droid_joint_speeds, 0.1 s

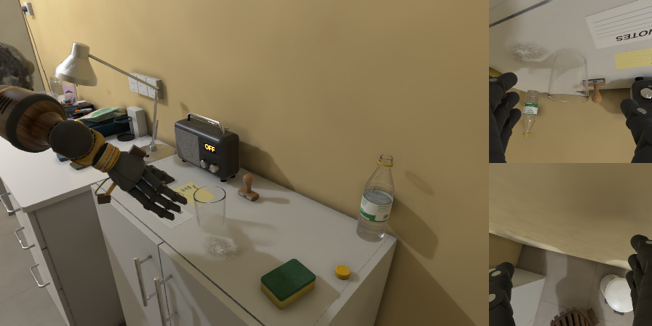R joints -9 114 142 -120 60 10, 461 -379 394, 52 -19 -83, -46 -88 -9, 126, tips 0 -75 145, 23 74 147, 0 74 147, -23 74 147. L joints -54 33 134 -24 -45 -26, 314 372 117, 70 24 -67, -32 95 0, 116, tips 0 68 145, 23 -66 146, 0 -66 146, -23 -66 146. Torso joints 875. Camera 483 -253 503, 1 89 -45, 100 -1 0

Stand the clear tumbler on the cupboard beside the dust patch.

[-0.01, 0.01, 0.00, 0.00, -0.01, 0.01, 0.00, 0.000, 0.000, 0.000, 0.000, 0.000, 0.000, 0.000, 0.000, 0.000, 0.000, 0.000, 0.000, 0.26, -0.18, -0.25, 0.16, 0.11, -0.28, 0.21, 0.000, -0.050, 0.000, 0.000, 0.050, 0.000, 0.000, 0.050, 0.000, 0.000, 0.000, 0.000, 0.000]
